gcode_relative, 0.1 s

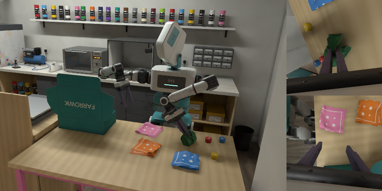R 338 -262 181, 6 34 -94, 99 -17 0, 80. L 412 164 57, 12 63 -77, -15 -75 -64, 11. Base. Camera 1768 224 747, -92 -24 -32, -27 96 4

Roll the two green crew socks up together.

T2 G91 G1 X-1.0 Y-4.9 Z-4.0 A2.3 B-0.7 C-0.4 S6.4
